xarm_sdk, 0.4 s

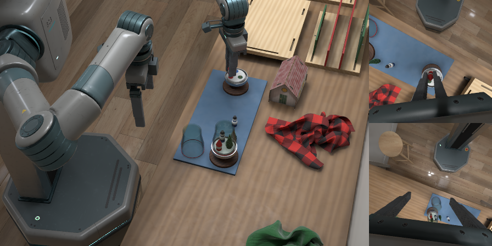R 445 -274 282, 0 0 -100, 0 100 0, 128. L 662 68 97, 0 0 -100, -40 91 0, 17. Camera 704 -1225 1333, -10 64 -76, 99 12 -3
right.set_servo_cartesian([445.3, -274.4, 281.8, 179.9, -0.1, 180.0])
right.set_gripper_position(850)
left.set_servo_cartesian([661.5, 67.8, 96.7, 179.9, -0.2, -156.2])
left.set_gripper_position(115)

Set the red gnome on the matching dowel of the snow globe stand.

right.set_servo_cartesian([445.4, -274.6, 281.7, 180.0, -0.1, 180.0])
left.set_servo_cartesian([662.0, 68.4, 91.6, 179.8, -0.1, -156.2])
left.set_gripper_position(99)
